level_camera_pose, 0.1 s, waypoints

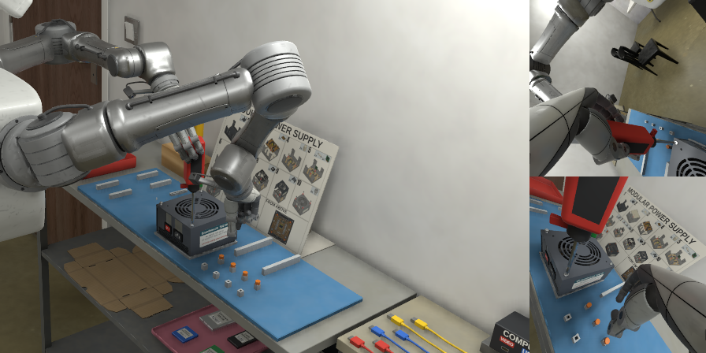R 5 803 1484, 0 100 1, 32 0 95, 6, tips 17 35 122, 18 67 124, 7 47 81, -11 44 71. L -116 630 1522, 49 87 2, -14 6 99, 36, tips 14 -21 134, 25 -74 135, 7 -74 135, -10 -73 131. Base. Camera 922, 4 41 91, 100 -9 0
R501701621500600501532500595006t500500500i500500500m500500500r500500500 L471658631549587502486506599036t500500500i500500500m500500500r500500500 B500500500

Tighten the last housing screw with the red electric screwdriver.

R501701621500600501533499594006r500500499 L471657631549587501487506599021t499465489i498520494m499511495r500506498
